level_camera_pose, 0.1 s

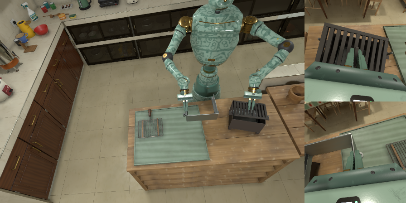R 86 1200 772, 0 67 -74, -100 1 0, 3. L 553 1224 756, -16 69 -71, -96 5 27, 10. Base. Camera 1443, -11 80 58, 99 14 0
R521800443500567426400501500003 L638806439484569429404505527010 B500500500

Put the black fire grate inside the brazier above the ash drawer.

R521800443501567426400502500000 L637807440484568429404505527000
